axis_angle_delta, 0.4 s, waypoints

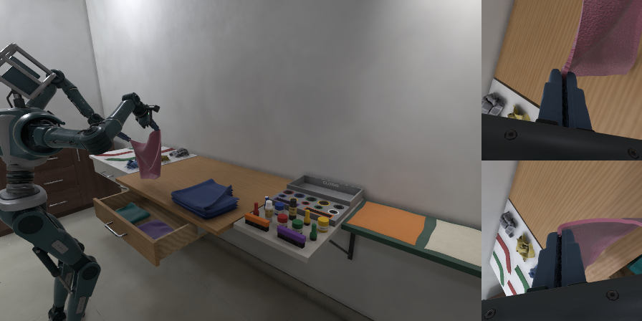R 508 -309 1196, 66 26 -71, -43 -64 -63, 3. L 501 26 1093, 69 -37 -62, -69 -11 -71, 2. Base. Camera -163 -1512 1403, 71 64 -29, 67 -74 -1

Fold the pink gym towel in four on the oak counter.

right position: -0.5 -0.9 -2.0; rotation: 0.65 0.22 -0.72 15.7; gripper: 0.4
left position: -0.4 0.3 1.7; rotation: 0.70 -0.59 0.41 6.8; gripper: 0.3
base: 0.0 0.0 0.0
